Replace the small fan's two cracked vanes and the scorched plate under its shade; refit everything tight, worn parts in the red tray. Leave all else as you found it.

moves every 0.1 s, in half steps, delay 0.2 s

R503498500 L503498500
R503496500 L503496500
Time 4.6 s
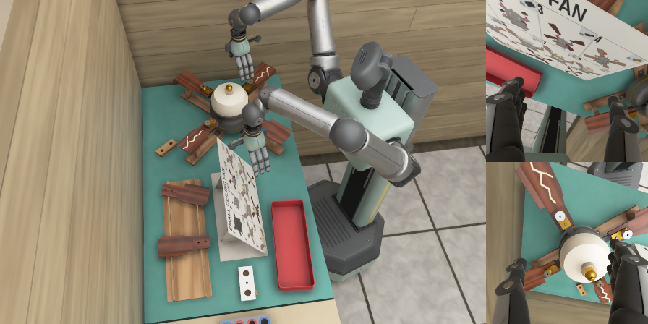C556 R487820585500600500546500411126t500425645i523574647m500574647r477574647e559744611 L501825473500600500454500589126t500576645i523426647m500426647r477426647e569746438

R503490500e496492499 L503490500e499494502
R504482498e497484500 L504484498e497486500
R504474498e497476500 L504476498e497478500
R503468500e496470499 L503468500e498470503
R503460500e496462499 L503460500e498462503
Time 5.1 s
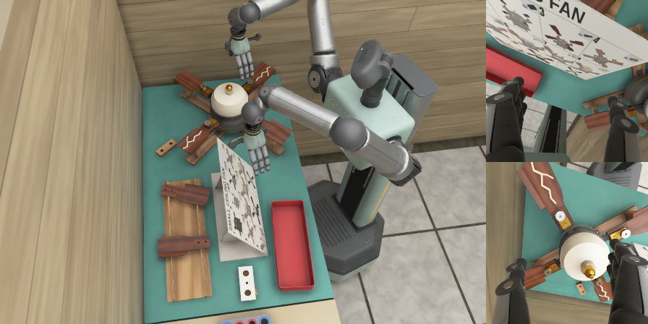C556 R487817585500600499545500411126t500425645i523574647m500574647r477574647e559742611 L501823473500600500454500589126t500576645i523426647m500426647r477426647e569745438

R503454500e497456498 L503454500e498458503
R503446500e498452496 L504448498e501456506
R504446498e499454494 L504446498e501456508
R504450498e498456496 L503450500e500458507
R503458500e496460499 L503458500e498460503
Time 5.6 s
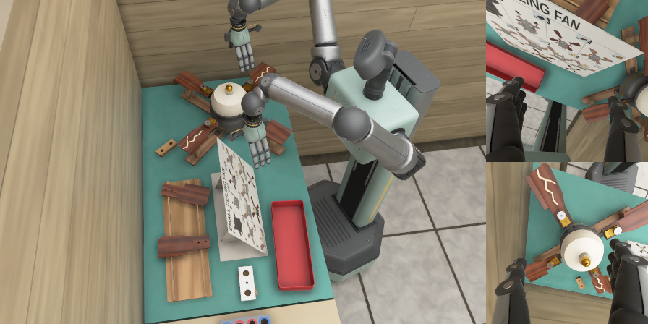C556 R487804585500600499545500411126t500425645i523574647m500574647r477574647e560729610 L501809473500600500454500589126t500576645i523426647m500426647r477426647e570732438

R503460500e494460501 L503462500e496462502
R503458500e496458499 L503458500e497460500
R504456498e496458499 L506456499e499458502
R504454498e497458498 L504454498e499458504
R504456498e496460499 L504458498e498460503
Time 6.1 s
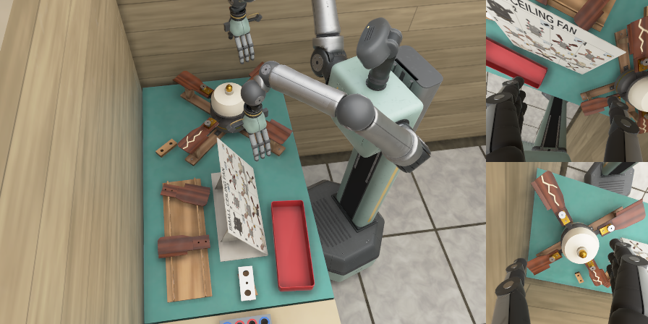C556 R487793585500600500545500411126t500425645i523574647m500574647r477574647e560717610 L501798473500600500454500589126t500576645i523426647m500426647r477426647e570720438

R503456500e497458498 L503458500e498460503
R503458500e496458499 L503458500e496460502
R503454500e496456499 L503454500e498458503
R504456498e497458500 L504458498e497460500
R504454498e497458498 L504454498e498458503
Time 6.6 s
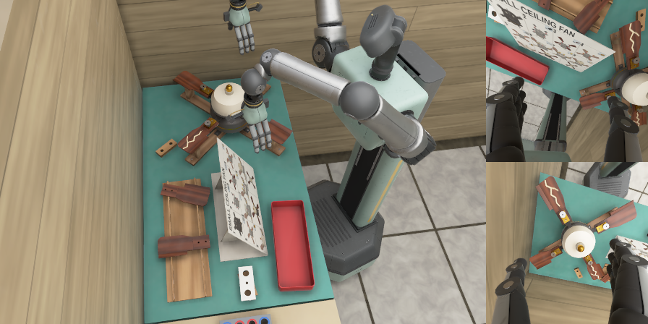C556 R487781585500600500545499411126t500425645i523574647m500574647r477574647e560706610 L501786473500600500454500589126t500576645i523426647m500426647r477426647e570709439

R504456498e496460499 L506458499e498460503
R503458500e496460499 L504458501e498460503
R503458500e496460499 L503458500e498462503
R503458500e496460499 L503458500e498462503
R503456500e497458498 L504456498e498460503
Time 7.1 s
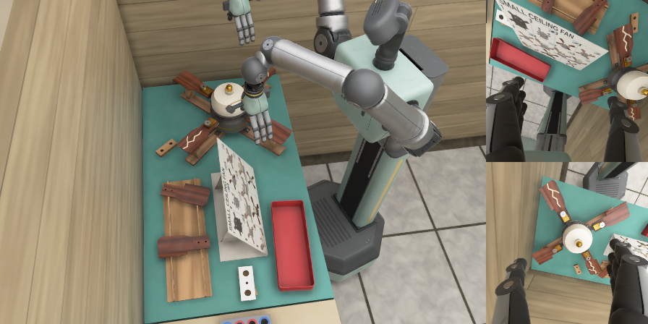C556 R487770585500600499545500411126t500425645i523574647m500574647r477574647e560695610 L501775473500600500454500589126t500576645i523426647m500426647r477426647e570697439

R506460499e497460500 L504460498e496462502
R506456499e496458499 L504458498e498460503
R504454498e496458499 L504456498e498458503
R504454498e496458499 L503454500e498458503
R504456498e496458499 L504456501e498460503
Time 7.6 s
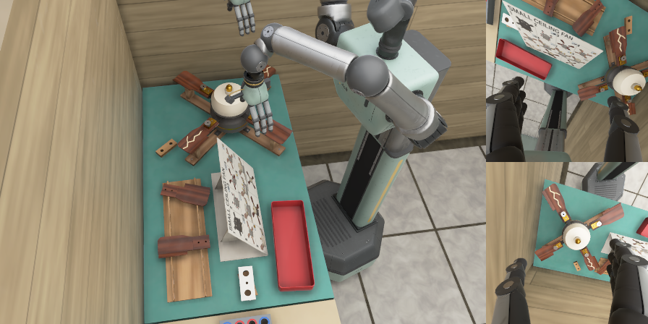C556 R487758585500600500545500411126t500425645i523574647m500574647r477574647e560683610 L501764473500600500454500589126t500576645i523426647m500426647r477426647e570686438

R503456500e496458499 L506458499e498460503
R503458500e496458499 L504458498e498460503
R503456500e496456499 L504456498e498458503
R504456498e496458499 L504458498e498460503
R504460498e494460501 L504462498e496462502
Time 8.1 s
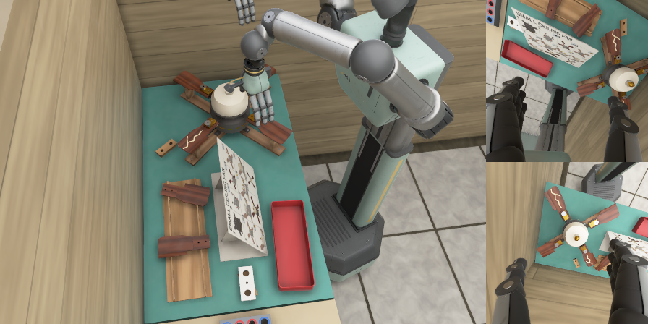C556 R487747585500600499546500411126t500425645i523574647m500574647r477574647e560671610 L501752473500600500454500589126t500576645i523426647m500426647r477426647e570674438

R504468498e494464505 L503468500e493466500
R503474500e495472504 L503474500e493474500
R503482500e496482502 L503482500e497482500
R506490499 L506492499
hold
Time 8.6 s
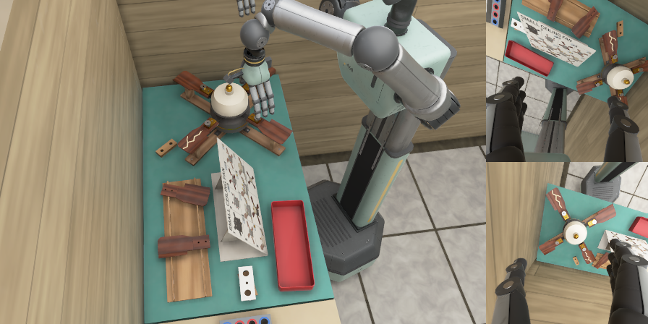C556 R487740585500600499545500411126t500425645i523574647m500574647r477574647e559664611 L501745473500600500454500589126t500576645i523426647m500426647r477426647e569666438

hold
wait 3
Ri500503499r500503499
Ri500512495r500512495
Ri500518491r500518491
Ri500518490r500518490
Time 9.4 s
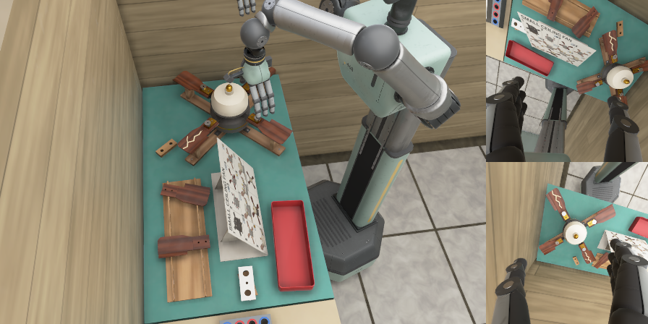C556 R487739585500600499545499411126t500425645i523578645m500574647r477578645e559663611 L501744473500600500454500589126t500576645i523426647m500426647r477426647e569665438

Ri500518487r500518487
hold
hold
hold
Rt500501500 L507500490500496500500
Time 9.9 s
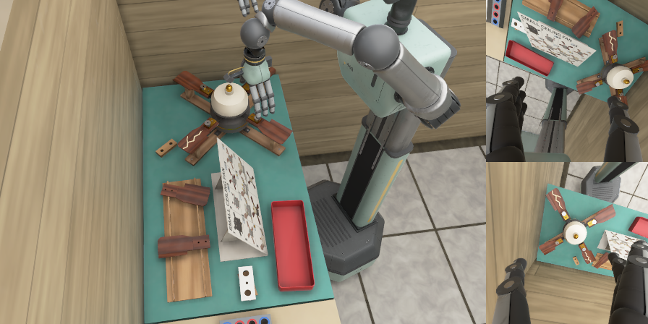C556 R487739585500600500545500411126t500424645i523599632m500574647r477599632e559663611 L501744473500600500454500589126t500576645i523426647m500426647r477426647e569665438

Rt500504500i500503497m500496500r500503497 L512502477500488500500
Rt500507500m500493500 L520506458500478500500e515494466
Rt500510500m500490500 L529510439500470500500e523494450
Rt500511500m500490500 L538512419500460500500e529500429
Rt500509500m500490500 L547516408500452500500e532510417
Rt500508499m500489499 L552518404500448500500e539510415
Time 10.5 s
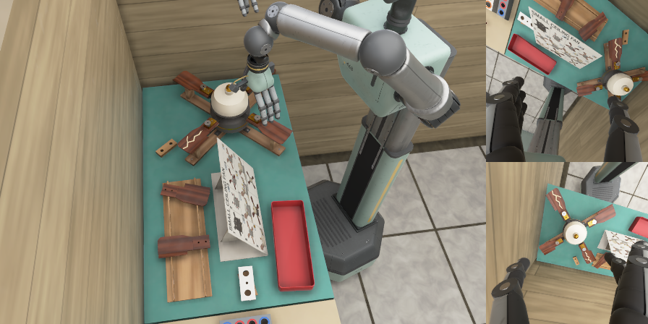C556 R487739585500600499545499411114t500433645i523599632m500564647r477599632e559663611 L505746463500600500439500579126t500576645i523426647m500426647r477426647e574665425

R503498500t500506499m500489499 L554520404500448500500e551502429
Rt500506500m500489500 L556518405500448500500e558502433
Rt500507500m500490500 L558516409500448500500
Rt500508500m500489500 L564518408498448499500
Rt500509500m500489500 L565520409498448499500
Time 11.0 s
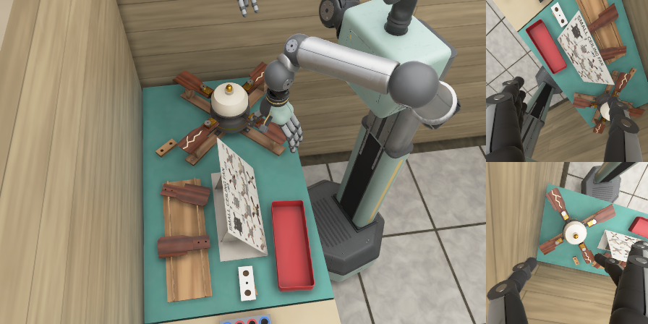C556 R487739585500600499546499411087t500443645i523599632m500548646r477599632e559663611 L519752438500600501409499541126t500576645i523426647m500426647r477426647e589667403

Rt500509500m500488500 L568518409498448499500
Rt500509500m500488500 L570518410500448500500e571524443
Rt500509500m500489500 L573518412500448500500e579514456
Rt500508500m500495500 L577518413498448499500e582512465
Rt500509500m500496500 L580518417498448499500e579524466
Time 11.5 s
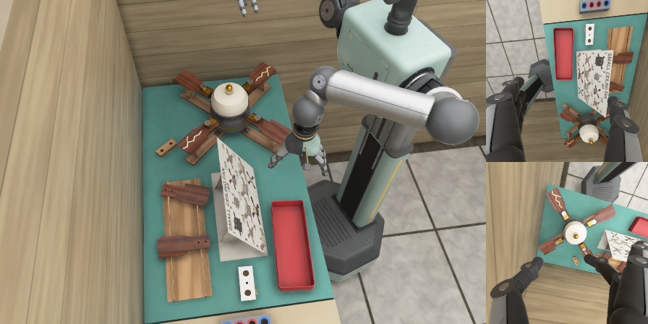C556 R487739585500600499545499411059t500455645i523599632m500531647r477599632e559663611 L537758414499600501400500493126t500576645i523426647m500426647r477426647e609673387

Rt500510500 L580518420498448499500e580536461
Rt500511500 L581518418500448500500e581544462
Rt500504499i500503497m500493499r500503497 L580518422500450500500e578546470
Rt500512497i500501499m500481494r500501499 L575516433498456499500e570542479
Rt500503499i500504497m500501500r500504497 L562512448498464499500e555524493
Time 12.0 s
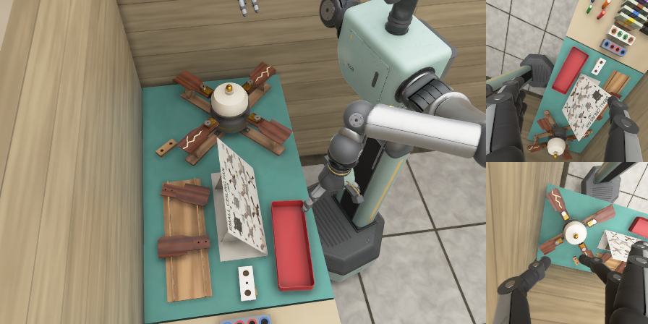C556 R487739585500600499545499411042t500466645i523599632m500526646r477599632e559663611 L555762394499600501413500451126t500576645i523426647m500426647r477426647e627681379

Rt500502500i500503498r500503498 L542506466498476499500e536506501
Ri500504496r500504496 L523504482498486499500e518500503
Rt500500501 L510502493498492499500e506498502
Ri500503497r500503497
Ri500503498r500503498
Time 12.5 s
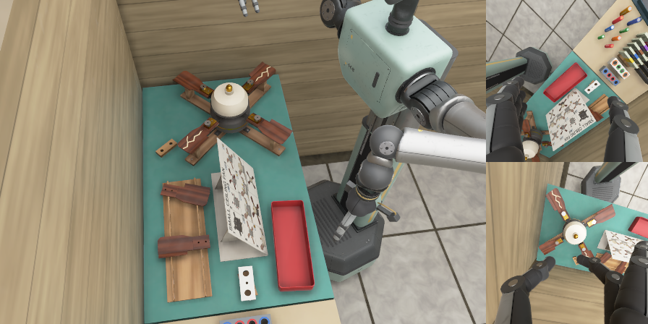C556 R487739585500600500545500411035t500472644i523600631m500525646r477600631e559663611 L569766381499600501432500427126t500576645i523426647m500426647r477426647e642688376

hold
Ri500503497r500503497
hold
R504498501i500501499r500501499
R506498502
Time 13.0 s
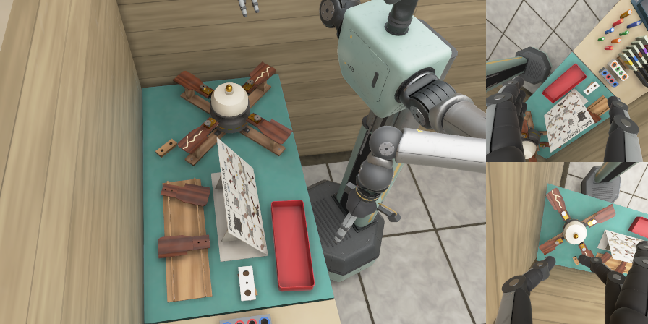C556 R487739585500600500545500411035t500472645i523602630m500526646r477602630e559663611 L569766381500600500432500427126t500576645i523426647m500426647r477426647e642687376

hold
hold
R503498502
hold
R503502507499504502500
R502506514497512500500
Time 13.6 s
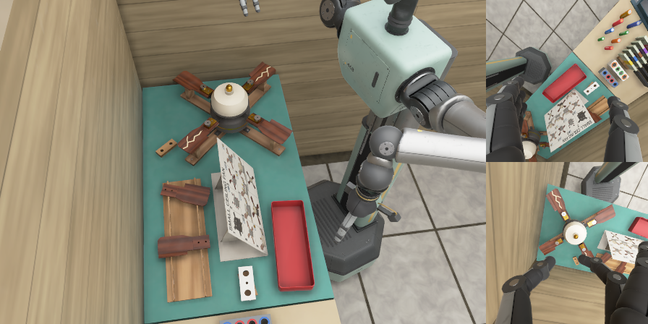C556 R487739585500600500545500411035t500472645i523603629m500526646r477603629e560663611 L569766381500600500432500427126t500576645i523426647m500426647r477426647e642687376

R504512522496518502500 L503498502
R505520528494524501500
R505528533492530501500
R506534539492536501500
R506542539490542500500
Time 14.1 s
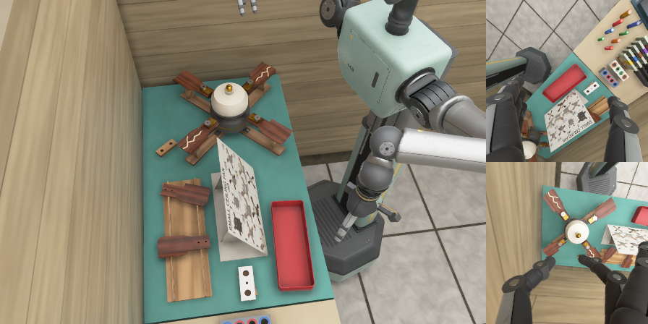C556 R488742590499600496531496405035t500472645i523603629m500526646r477603629e561666615 L569766381500600500432500427126t500576645i523426647m500426647r477426647e642687376

R508552537490546497500
R507562535488548496500
R506572529489552495500e502566546
R508578520489552492500e497574545
R506586509488554489500e492578541
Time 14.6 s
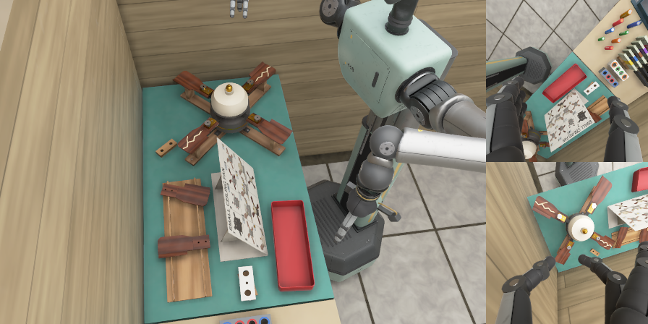C556 R489758600497599485484485402035t500472645i523603629m500526646r477603629e564683629 L569766381500600500432500427126t500576645i523426647m500426647r477426647e642687376

R504592498489554487500e486582537
R502594487491552486500e478584531
R501592474492550484500e468586524
R503498507500502500500
hold
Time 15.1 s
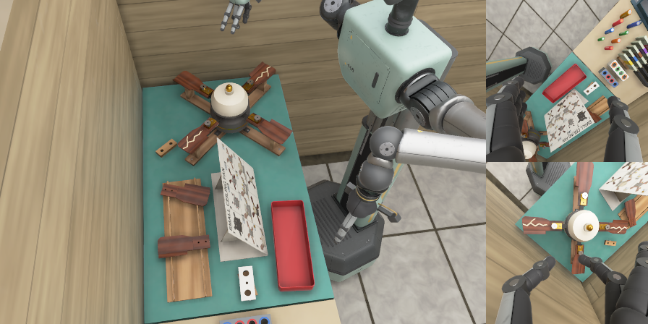C556 R489776600499598479449481416035t500472645i523603629m500526646r477603629e562698637 L569766380500600501432500427126t500576645i523426647m500426647r477426647e642687376

hold
hold
hold
hold
B505503495
B514507485
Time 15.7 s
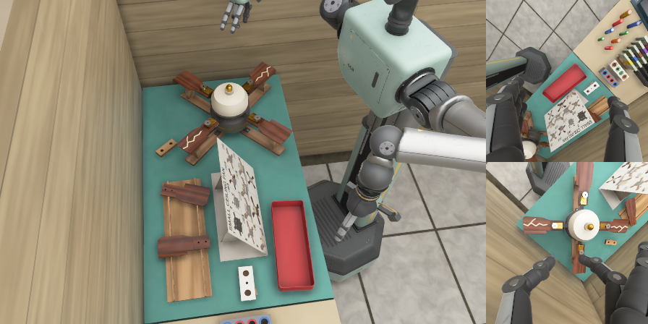C556 R489776601499598478448481417035t500472645i523603629m500526646r477603629e561698637 L569766381500600500432500427126t500576645i523426647m500426647r477426647e642687376

B526513473
B536518464
B546522455
B552525448
B556527444
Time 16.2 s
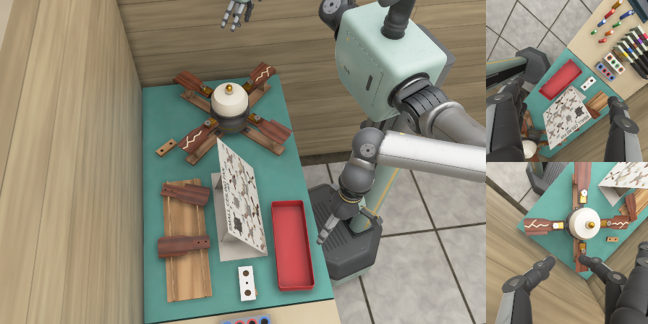C556 R490776602496597478441480422035t500472645i523603629m500526646r477603629e565698629 L551765376499600500426499433126t500576645i523426647m500426647r477426647e617687361

L499498502 B557527442
B558526441
B553524446
B548522451
B541520458
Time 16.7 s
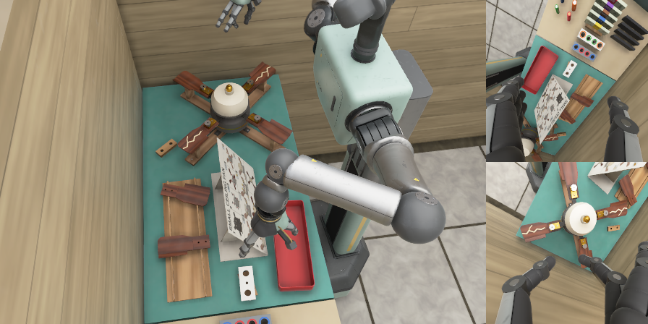C556 R489776600492598480426481436035t500472645i523603629m500526646r477603629e569698611 L500766366500600501413500450126t500576645i523426647m500426647r477426647e562687339

B532516467
R509498501 B522511477
B510505489
hold
hold
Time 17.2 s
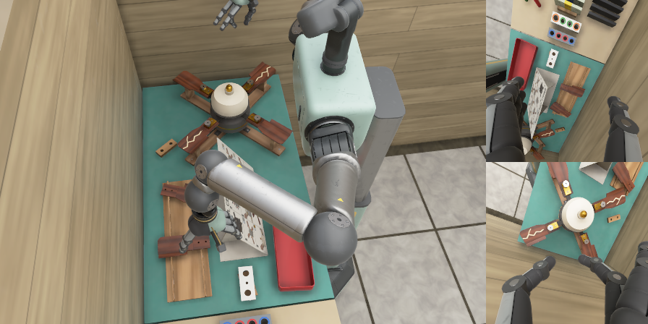C556 R488776600490598481418481445035t500472645i523603629m500526646r477603629e570698603 L470766367500600501408501461126t500576645i523426647m500426647r477426647e535688332

hold
hold
hold
hold
hold
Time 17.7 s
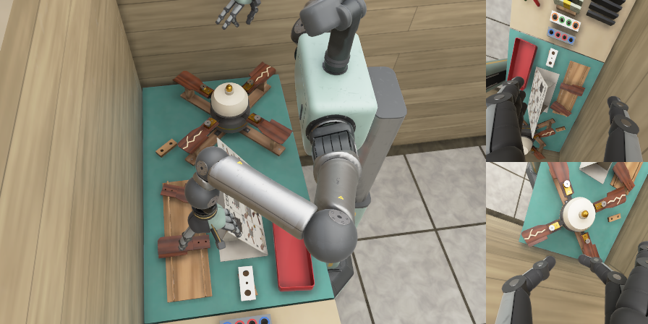C556 R490776601490598481418480446035t500472645i523603629m500526646r477603629e570698603 L471766368500600500408500462126t500576645i523426647m500426647r477426647e534687333

hold
hold
hold
R501502498500502500500
R499512494500506497500
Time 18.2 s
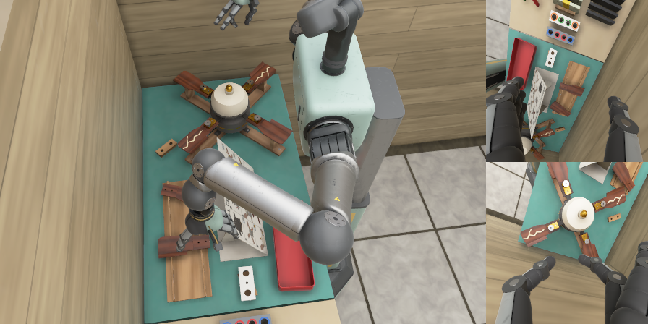C556 R489776601490598481418481446035t500472645i523603629m500526646r477603629e570698603 L470766367500600500408500462126t500576645i523426647m500426647r477426647e534687332

R501526488498512496500e493522510
R502540484496520492500e491536516
R502554477494526491500e487546518
R499564467495532489500e483554520
R494570457498536486500e472558522
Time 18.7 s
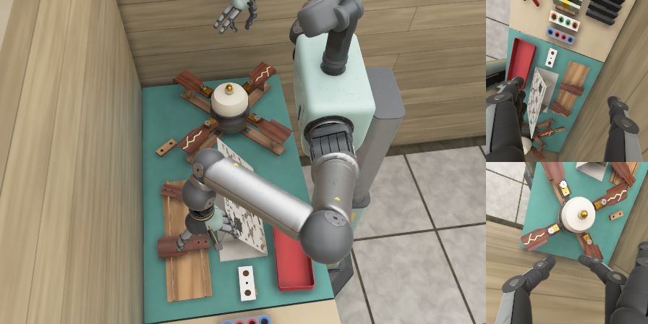C556 R489783598492598479411483457035t500472645i523603629m500526646r477603629e568705606 L470766367500600500408500462126t500576645i523426647m500426647r477426647e534687332

R490574449501536486500e465564522
R484574439502536487500e453568518
R482564436505536486500e447558516
R479558433507538487500e437552512
R478550438511534491500e433544508
